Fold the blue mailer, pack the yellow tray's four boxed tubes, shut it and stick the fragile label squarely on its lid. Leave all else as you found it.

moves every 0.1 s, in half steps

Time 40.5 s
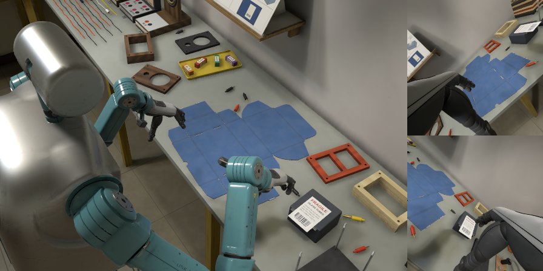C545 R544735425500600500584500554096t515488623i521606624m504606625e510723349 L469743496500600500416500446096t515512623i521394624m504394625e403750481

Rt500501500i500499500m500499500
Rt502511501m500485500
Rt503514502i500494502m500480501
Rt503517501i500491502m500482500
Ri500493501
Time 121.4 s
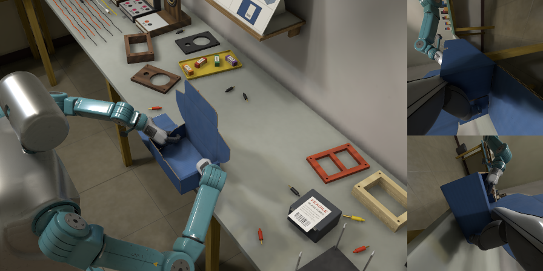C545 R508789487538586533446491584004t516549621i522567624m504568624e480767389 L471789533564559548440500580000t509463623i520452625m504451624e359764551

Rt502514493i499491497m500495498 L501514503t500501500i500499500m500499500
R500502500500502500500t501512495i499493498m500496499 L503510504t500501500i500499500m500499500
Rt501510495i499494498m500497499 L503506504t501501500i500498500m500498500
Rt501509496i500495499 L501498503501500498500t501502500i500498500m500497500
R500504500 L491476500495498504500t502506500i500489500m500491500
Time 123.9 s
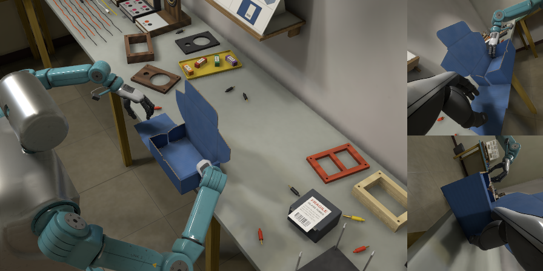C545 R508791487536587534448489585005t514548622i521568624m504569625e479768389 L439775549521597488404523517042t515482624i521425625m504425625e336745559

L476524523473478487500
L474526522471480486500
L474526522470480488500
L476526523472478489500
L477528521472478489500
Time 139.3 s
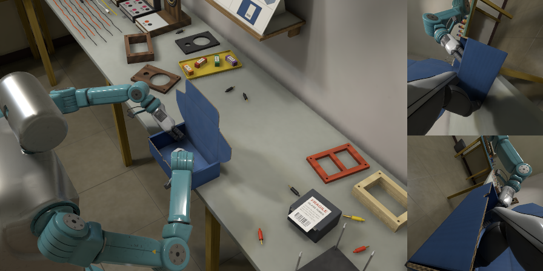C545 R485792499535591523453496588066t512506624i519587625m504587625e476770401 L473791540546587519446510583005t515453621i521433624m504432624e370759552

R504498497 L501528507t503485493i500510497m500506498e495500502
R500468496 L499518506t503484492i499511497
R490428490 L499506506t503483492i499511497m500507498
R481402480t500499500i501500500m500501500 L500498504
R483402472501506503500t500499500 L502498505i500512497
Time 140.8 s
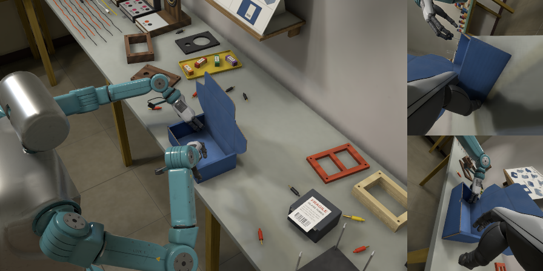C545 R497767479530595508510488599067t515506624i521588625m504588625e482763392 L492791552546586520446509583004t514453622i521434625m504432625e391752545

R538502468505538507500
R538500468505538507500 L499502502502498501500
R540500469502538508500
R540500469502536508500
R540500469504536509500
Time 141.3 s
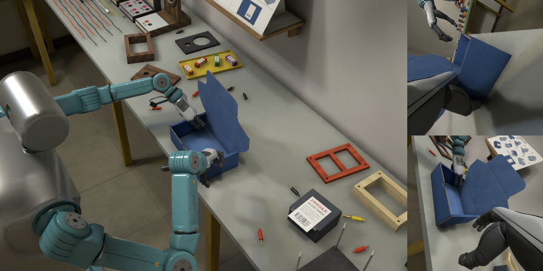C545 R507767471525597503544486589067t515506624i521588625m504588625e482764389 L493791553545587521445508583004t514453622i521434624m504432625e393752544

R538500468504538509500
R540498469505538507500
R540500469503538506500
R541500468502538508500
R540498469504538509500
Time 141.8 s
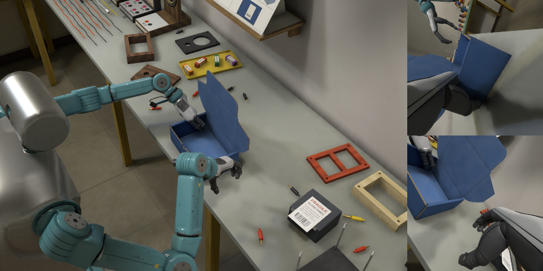C545 R518766462517598499573488568067t515506624i521588625m504588625e482764388 L493791553545587521445508583004t514453622i521434624m504432625e393752544

R540498469505538507500
R538500468505538507500
R539500467502538508500
R541500468502538508500
R541500468505538507500
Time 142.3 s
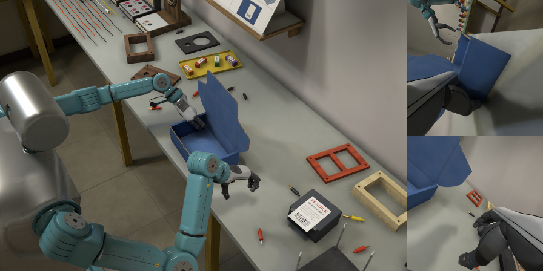C545 R527766454510599498591492541067t515506624i521588625m504588625e483763389 L493791553545587521445508583004t514453622i521434624m504432625e393752544

R544504462505536507500
R546512454502536508500
R552528444503530506500
R552546435503522504500
R547552437501512503500
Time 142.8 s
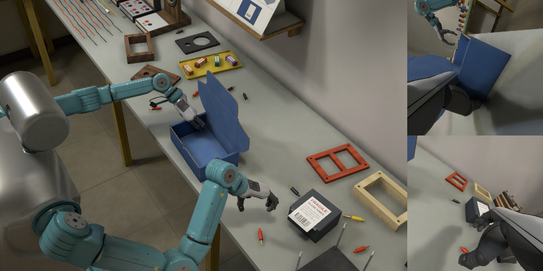C545 R540772440502600500600498510067t515506624i521588625m504588625e482763385 L493791553545587521445508583004t514453622i521434624m504432625e393752544

R536546447
R519528469
hold
hold
hold
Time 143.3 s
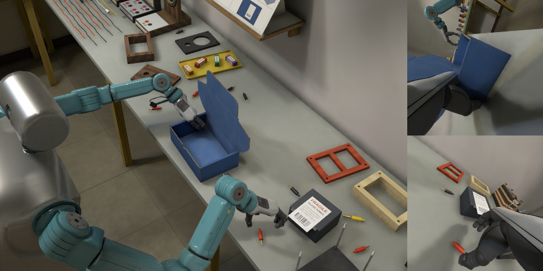C545 R545778433502600500600498508067t515506624i521588625m504588625e481765379 L493791553545587521445508583004t514453622i521434624m504432625e393752544

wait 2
R500500500 L500500500
L498500499
hold
R498500499 L500500500
hold
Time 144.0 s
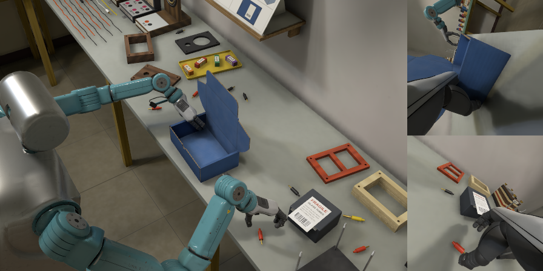C545 R545778433502600500600498508067t515506624i521588625m504588625e481765379 L492791553545587521445508583004t514453622i521434624m504432625e392752545

hold
R500522500t500505500i500495500m500495500
R500544500
R500554500500498500500t500505500i500495500m500495500
R502552501t500505500i500495500m500495500
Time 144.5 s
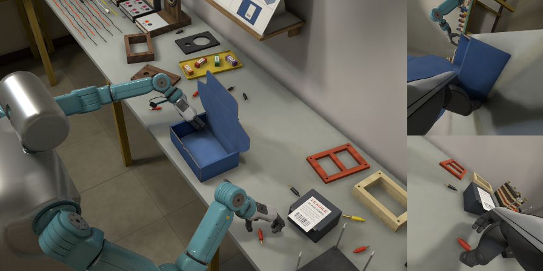C545 R545786433502600500600498509057t515511624i521582625m504583625e479768378 L492791553545587521445508583004t514453622i521434624m504432625e392752545

R500546500t500504500i500495500m500495500
R499538502t500504500i500495500m500495500
R500522500t500504500i500495500m500495500
Rt500504500i500495500m500495500
Rt500504500i500495500m500495500
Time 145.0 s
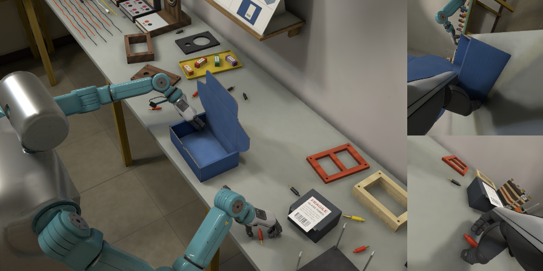C545 R545792433502600501600498509044t515515624i521574625m504575625e476771377 L492790553545586521445508583004t514453622i521434624m504432625e392752545

Rt500505500i500495500m500495500
Ri500495500m500495500
Rt500505500i500495500m500495500 Lt505481491
Rt500506500i500495500m500495500
Ri500495500m500495500
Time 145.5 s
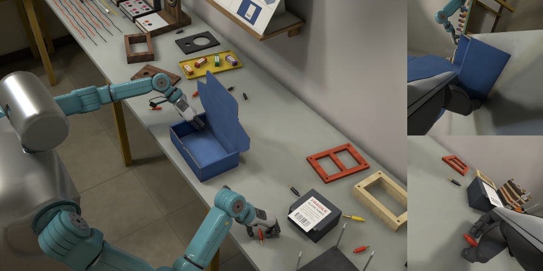C545 R545792433502600501600498509035t515517625i521567625m504567625e476771377 L492791553545587521445508583004t515453622i521434624m504432625e392752545

Rt500506500i500495500m500495500
Rt500507500i500495500m500495500
Rt500507500i500495500m500495500
Rt500508500i500495500m500495500
Rt500508499i500495500m500495500
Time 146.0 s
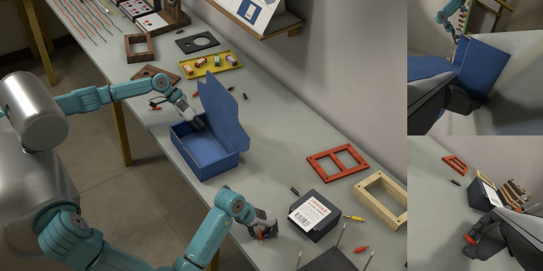C545 R544792433502600501600498509021t515523625i521559626m504559625e476771377 L492791553545587521445508583004t515453622i521434624m504432625e392752545

Rt500509499i500495500m500495500
Rt500508499i500494500m500495500
Rt500507500i500494500m500494500
Rt500506500
Rt500504499i500497499m500499499
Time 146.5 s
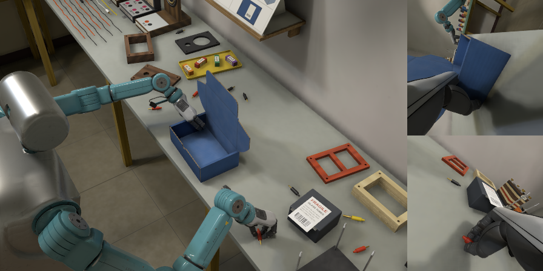C545 R545792433502600501600498509009t515528625i521553626m504553626e476771377 L492790553545587521445508583004t515453622i521434624m504432625e392752545

Rt500508497i499495497m500499498
R500504500t501512496i499494497m500498498
R500492500t501513496i499494497
R498478503i500493498m500497499
R483470523t501512497
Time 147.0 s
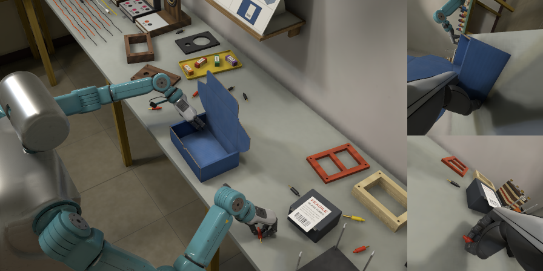C545 R544790434502600500600498509008t515530624i521553626m504553625e477770378 L492791553545587521445508583004t515453622i521434624m504432625e392752545

R465474547i499492497m501496498
R452484567500502500500
R444494576
R440500579500502500500e495508554
R442502575e493504553
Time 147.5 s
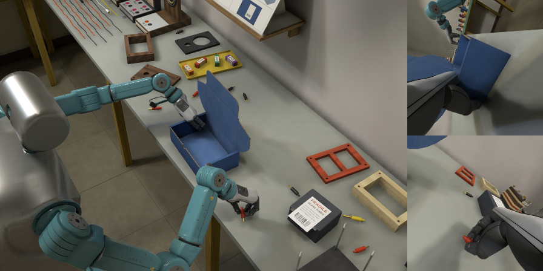C545 R530787452502600500600498507008t515530624i521552626m504553625e477772389 L492791553545587521445508583004t515453622i521434624m504432625e392752545

R459512553500502500500
R478520531
R491528511
R498528503
R500518500
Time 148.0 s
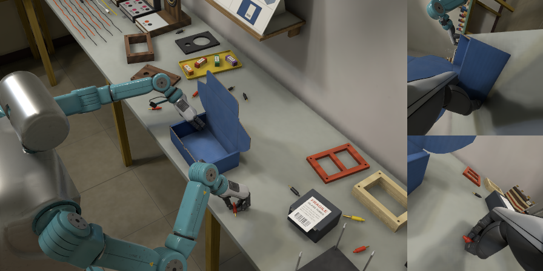C545 R526793458502600500600498507008t515530624i521552626m504553625e474774394 L492791553545587521445508583004t515453622i521434624m504432625e392752544

hold
R500504500
hold
Rt501509498i500494498m500497499
Rt500503500i500498500m500499500
Rt500499500i500501500m500501500 Lt503481490
Rt500499500m500501500
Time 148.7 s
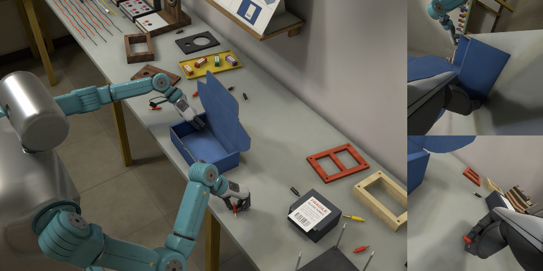C545 R526792458502600501600498507010t515529624i521554626m504554625e474774394 L492791553545587521445508583004t514453622i521434624m504432625e392752544

Rt500498499i500502499m500502499
Rt500497500i500502500m500503500
Rt500494500i500507500m500507500
Rt500487500i500517499m500515500
Rt501485500i500521498m500514500
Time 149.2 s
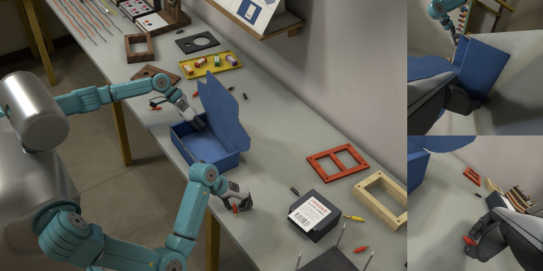C545 R526793458502600501600498507029t515522624i521565625m504566625e474774394 L492791553545587521445508583004t514452622i521434624m504432625e392752544

Rt501486500i500516499m500509500
Rt501490500i500504500
Ri500497501
Rt500497501
hold
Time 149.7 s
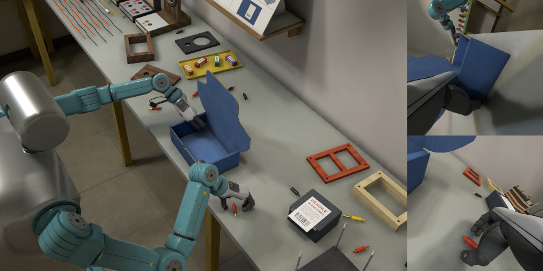C545 R526793458502600501600498507044t516512624i521572625m504571625e474774394 L492791553545587521445508583004t514452622i521434624m504432625e392752544

Rt499500501
Rt499501501
hold
Rt499502500
Rt499503500
hold
Rt499504500
hold
Rt499505499
hold
Rt500505499
Rt500504500
Rt500504500
hold
hold
hold
hold
R501504498
Rt501502500
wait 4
Rt501501500 Li500511497
hold
R501504498
hold
hold
hold
Rt500501500
Rt500500501
Rt500500501
Rt500499500
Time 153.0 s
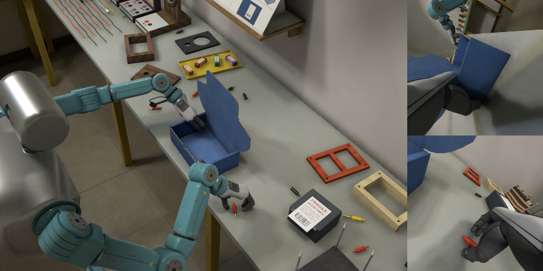C545 R526792458502600501600498507039t515518625i521572625m504571625e474774394 L492791553545587521445508583004t514452622i521434625m504432625e392752544

Rt500500499
R501502498t500499499
R501484498
R500460500
R500442500t500501500
R500440500t500503500
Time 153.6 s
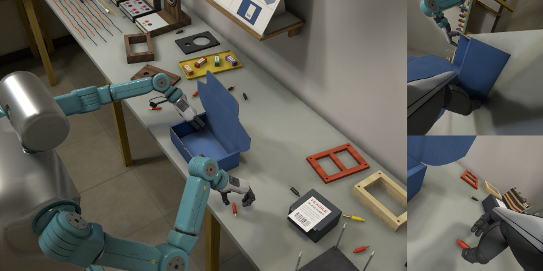C545 R526786458502600500600498507039t515517624i521572625m504571625e476772396 L492791553545587521445508583004t514452622i521434625m504432625e392752545

R500460500t500504500
Rt500504500
hold
hold
R500472500 Lt502490496i500506499m500504499
R500444496500498500500 Lt500501500i500501500m500501500
